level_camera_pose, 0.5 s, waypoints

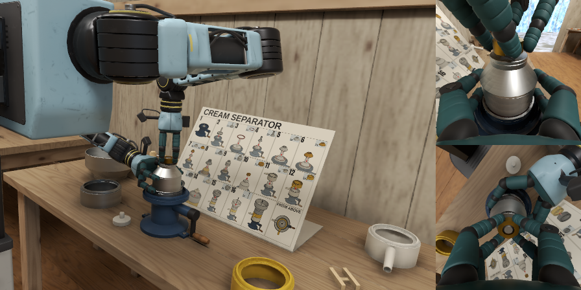R -119 258 909, 0 100 -1, -14 1 99, 11, tips 19 -13 130, 19 14 130, -19 14 131, -19 -14 130. L -121 327 910, 77 18 -62, -63 0 -78, 74, tips 19 45 131, 19 -45 131, -19 -51 131, -19 51 131. Base. Camera 473, 2 22 97, 100 -9 0
R470565477500600499486501599011t500500500i500500500m500500500r500500500 L470582477577518438437500422074t500500500i500500500m500500500r500500500 B500500500

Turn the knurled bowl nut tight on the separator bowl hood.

R470564477500600500590500544000t500508497i500488495m500485493r500515494 L470582477577518438437500422060t500489500i500518500m500520500r500481500
